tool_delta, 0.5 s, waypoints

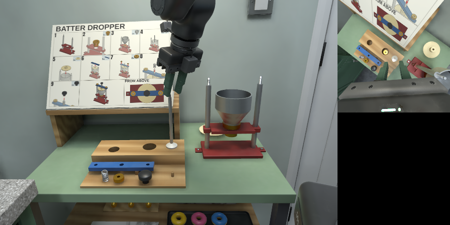R 5 164 598, -22 94 27, 77 0 63, 30. Camera 392, -1 36 93, 100 4 0

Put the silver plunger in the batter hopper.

R501501550501500500500
